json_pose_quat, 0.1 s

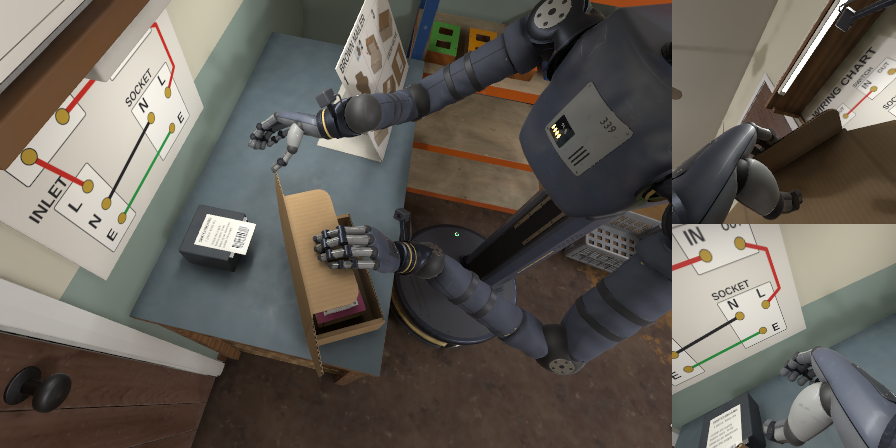R 685 -159 183, 73 36 -58, 45 -89 0, 62, tips 15 9 124, 21 85 126, 4 86 125, -12 86 121, -28 88 109. L 611 92 212, 99 -6 -12, -12 2 -99, 51, tips 15 -16 124, 21 -82 126, 4 -81 125, -13 -81 122, -28 -80 109. Base. Camera 669 313 751, -15 -44 -89, -97 22 5
{"right": {"position": [0.685, -0.159, 0.183], "rotation": [0.104, -0.864, -0.205, -0.448], "gripper": 0.062, "thumb": [0.015, 0.009, 0.124], "index": [0.021, 0.085, 0.126], "middle": [0.004, 0.086, 0.125], "ring": [-0.012, 0.086, 0.121], "little": [-0.028, 0.088, 0.109]}, "left": {"position": [0.611, 0.092, 0.212], "rotation": [0.457, -0.509, 0.548, -0.481], "gripper": 0.051, "thumb": [0.015, -0.016, 0.124], "index": [0.021, -0.082, 0.126], "middle": [0.004, -0.081, 0.125], "ring": [-0.013, -0.081, 0.122], "little": [-0.028, -0.080, 0.109]}, "base": [0.000, 0.000, 0.000]}

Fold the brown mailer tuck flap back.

{"right": {"position": [0.685, -0.159, 0.182], "rotation": [0.104, -0.864, -0.205, -0.447], "little": [-0.027, 0.088, 0.109]}, "left": {"position": [0.616, 0.093, 0.194], "rotation": [0.413, -0.549, 0.580, -0.437], "gripper": 0.048, "index": [0.021, -0.079, 0.125], "middle": [0.004, -0.079, 0.125], "ring": [-0.013, -0.079, 0.122], "little": [-0.028, -0.079, 0.110]}}
